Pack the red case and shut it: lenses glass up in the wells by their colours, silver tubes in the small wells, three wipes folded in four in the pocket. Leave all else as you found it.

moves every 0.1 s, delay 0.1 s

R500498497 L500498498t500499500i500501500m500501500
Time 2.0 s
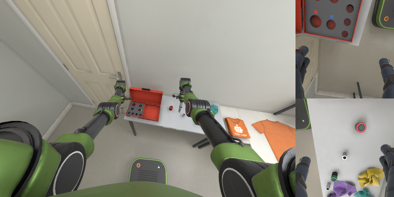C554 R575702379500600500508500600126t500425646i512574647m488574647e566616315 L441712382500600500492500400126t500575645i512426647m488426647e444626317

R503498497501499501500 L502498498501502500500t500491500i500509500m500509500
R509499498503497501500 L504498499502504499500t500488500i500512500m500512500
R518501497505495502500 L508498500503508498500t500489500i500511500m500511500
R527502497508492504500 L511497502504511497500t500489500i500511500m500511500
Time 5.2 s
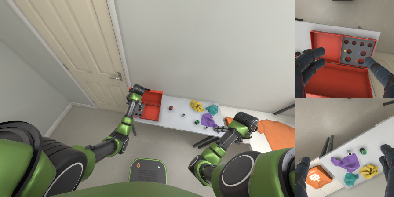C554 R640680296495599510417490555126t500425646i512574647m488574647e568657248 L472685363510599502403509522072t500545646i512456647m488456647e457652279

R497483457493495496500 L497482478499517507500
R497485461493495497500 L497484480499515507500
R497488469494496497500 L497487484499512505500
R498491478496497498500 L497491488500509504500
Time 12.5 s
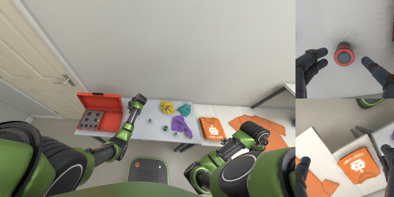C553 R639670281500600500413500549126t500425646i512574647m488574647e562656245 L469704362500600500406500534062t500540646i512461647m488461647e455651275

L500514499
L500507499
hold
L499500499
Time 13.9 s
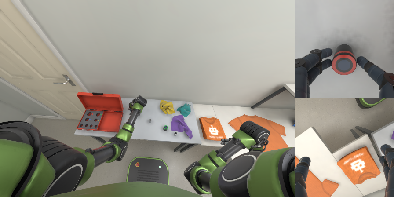C553 R639670281500600500413500549126t500425646i512574647m488574647e562656245 L469709362500600500406500534043t500530646i512470647m488470647e455652275

Lt500495500i500505500m500505500
Lt500495500i500505500m500505500
Lt500500499i500505500m500505500
Lt500496499i500503499m500503499
Lt500488496i500508497m500508497
Lt500480494i500512496m500512496
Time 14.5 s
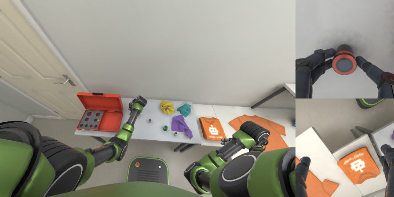C553 R639670281500600500413500549126t500425646i512574647m488574647e562656245 L469709362500600500406500534034t500526645i512475647m488475647e455652275

Lt500479493i500514496m500514496
Li500515496m500515496
hold
Lt500482493
hold
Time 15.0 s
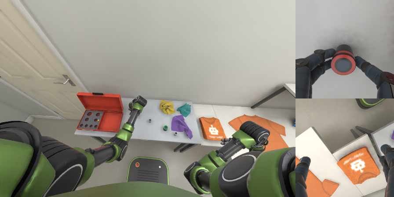C554 R640673278500600500413500549126t500425646i512574647m488574647e563659242 L470712359500600500406500534032t500524645i512475646m488475647e457655272

hold
L499492499
L498484498500499499500
L495473495
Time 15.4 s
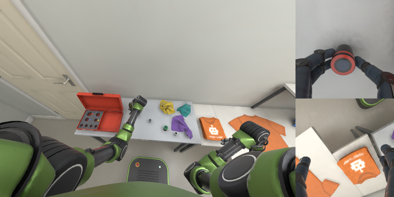C553 R639670281500600500413500549126t500425646i512574647m488574647e562656245 L469708362500600500406500534032t500524644i512475647m488475647e455652275

L490467491
L480468482500497500500
L470475474500494500500
L463482469499492500500
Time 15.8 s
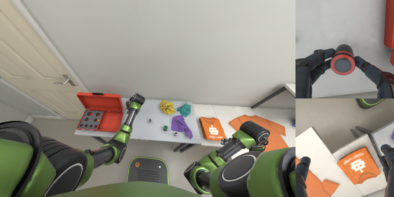C553 R639670281500600500413500549126t500425646i512574647m488574647e562656245 L463696357501600500405500530032t500524644i512475647m488474647e453653270

L459487468499491500500
L455491473500492500500
L452493478500493500500
L450495487500495501500t500483495i500516495m500516495
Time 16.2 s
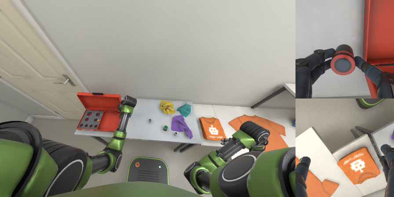C554 R635671281500600500413500550126t500425646i512574647m488574647e558657246 L444694349501600500402501521032t500524644i512475647m488474647e444656262

L448496494499496501500
L447497500500496501500
L447498502500496500500
L447499502500497501500
